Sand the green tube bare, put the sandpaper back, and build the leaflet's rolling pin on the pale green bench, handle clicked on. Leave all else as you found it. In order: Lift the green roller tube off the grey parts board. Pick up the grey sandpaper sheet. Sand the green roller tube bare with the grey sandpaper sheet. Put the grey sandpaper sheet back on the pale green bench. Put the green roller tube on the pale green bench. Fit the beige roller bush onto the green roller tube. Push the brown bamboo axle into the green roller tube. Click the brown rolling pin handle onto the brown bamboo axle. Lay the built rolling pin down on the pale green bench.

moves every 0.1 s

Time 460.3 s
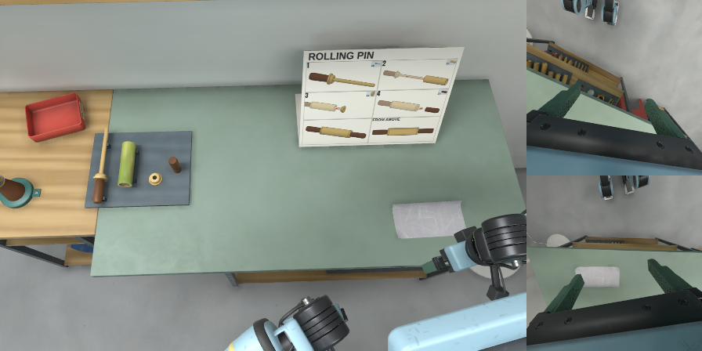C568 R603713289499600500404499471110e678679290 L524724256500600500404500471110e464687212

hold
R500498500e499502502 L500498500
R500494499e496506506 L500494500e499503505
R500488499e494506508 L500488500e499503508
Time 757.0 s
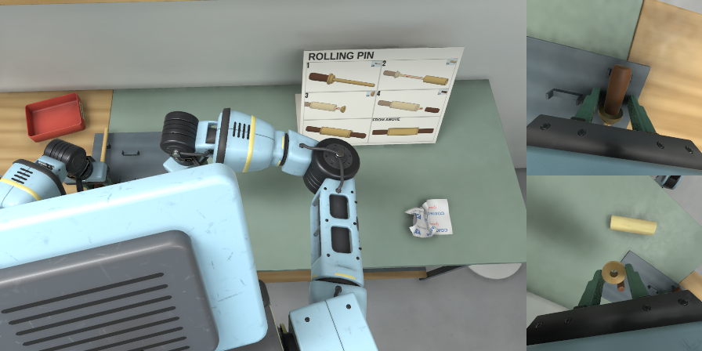C568 R460724344500600500434500425038e535682330 L381768350500600500400500497048e362688280

hold
L500500500500500500460
L500500500500500500460
L500500500500500500460
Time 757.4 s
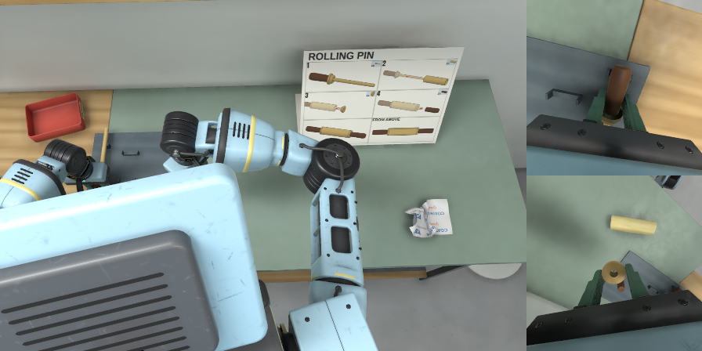C568 R460725344500600500434500425038e535682330 L381769350500600500400500497024e362688280

L500500500500500500472
hold
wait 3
L500491500
L500481499
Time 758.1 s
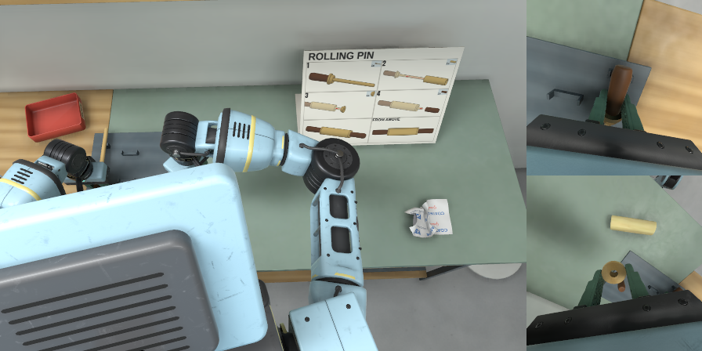C568 R460725344500600500434500425038e535682330 L381767350500600500400500497023e362687280

L501471496500502500500
L502470490500505500500
L505480481500510500500
L507494473499514500500
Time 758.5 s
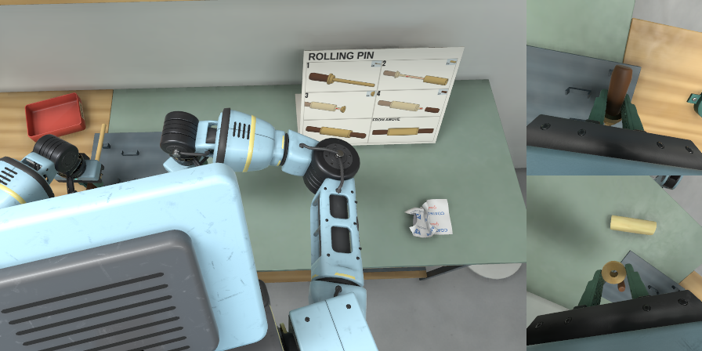C568 R460724344500600500434500425038e535682330 L382757347500600501400500502023e355681276

L508503468499517500500e481496485
L508505466500518500500e481496484
L509506465500518500500e483498483
L509506465500519500500e485500484
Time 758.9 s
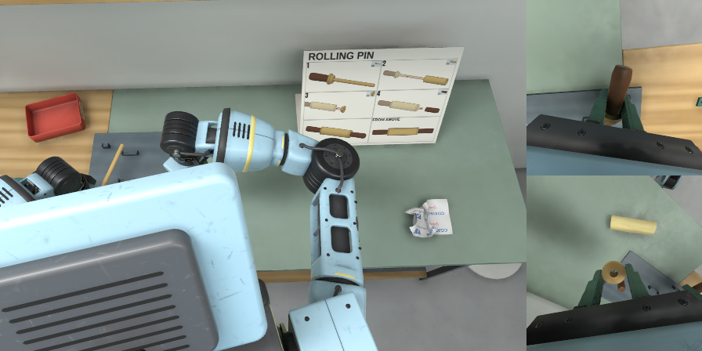C568 R460724344500600500434500425038e535682330 L386758331500600501405500531023e347680269

L509507465499519500500e486500485
L508507465499518500500e488501485
R500499500 L508506466500518500500e489500485
L509506466500518500500
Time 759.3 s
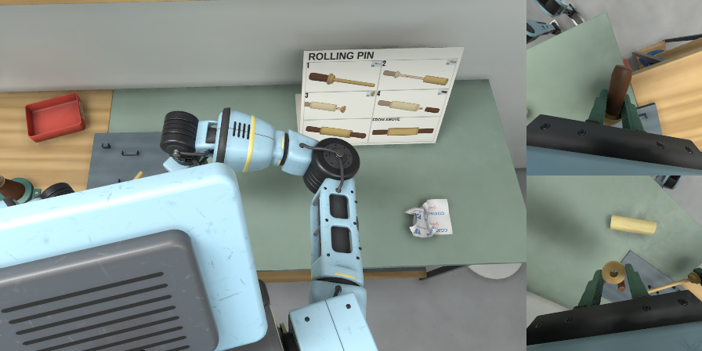C568 R460724344500600500434500425038e535682330 L390760316500600501417499556023e342680263

L509508464499518500500
L508506466500518500500
L508506466500518500500
L509507466500518500500
